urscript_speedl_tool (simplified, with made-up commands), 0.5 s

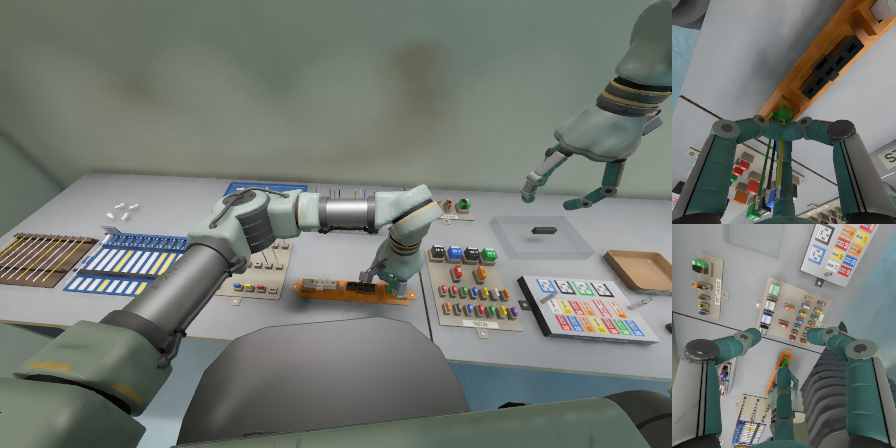R 388 279 327, 0 100 0, -28 0 -96, 58, tips 0 -37 146, 32 19 147, -32 18 147. L 134 508 266, 4 100 -2, -90 5 44, 0, tips 0 5 132, 6 -4 133, -7 -4 133. Base. Camera 567, 0 74 67, 100 0 0

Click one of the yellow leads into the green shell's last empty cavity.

right: speedl(in_tool([0.000, 0.001, -0.001, 0.00, 0.00, 0.00]), a=5)
right: rq_move(151)
right: set_thumb([0.000, 0.000, 0.000])
right: set_index([0.000, 0.000, 0.000])
right: set_middle([0.000, 0.000, 0.000])
left: speedl(in_tool([0.002, 0.002, 0.033, 0.00, 0.00, 0.00]), a=5)
left: rq_move(213)
left: set_thumb([0.000, -0.001, -0.004])
left: set_index([0.002, 0.003, 0.000])
left: set_middle([-0.002, 0.003, 0.002])
set_base([0.000, 0.000, 0.000])
